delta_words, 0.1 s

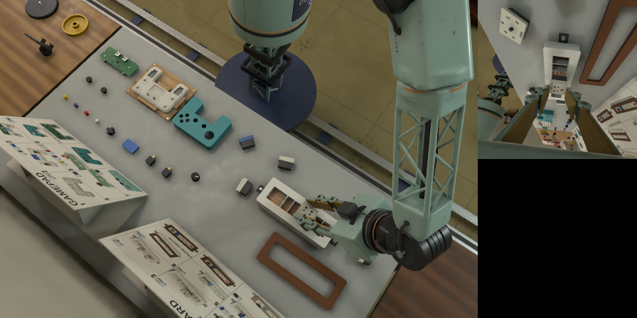R 151 1024 286, -47 79 39, -63 1 -77, 44. Base. Camera 1124, -3 92 39, 100 3 0

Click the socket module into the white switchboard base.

R right 3 down 4 away 1 ccw 2 tipleft 1 close 8 B500500500
